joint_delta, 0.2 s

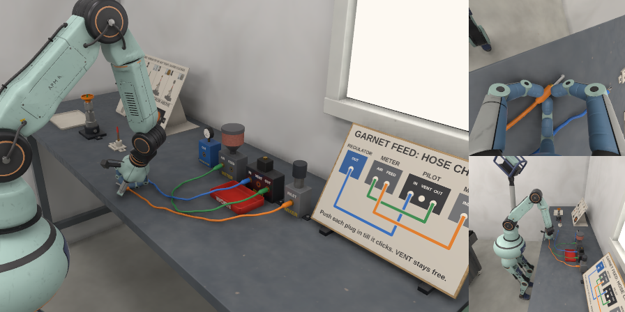R joints -7 34 128 -114 -38 78, 316 183 857, -16 55 -82, 72 63 29, 14, tips 0 -14 132, 13 8 132, -12 8 133. Torso joints 291. Base. Camera -89 -1036 1533, 51 75 -42, 83 -56 0

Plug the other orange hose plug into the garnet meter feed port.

R500505498507501491486t500501499i495497497m504497497 B500500500
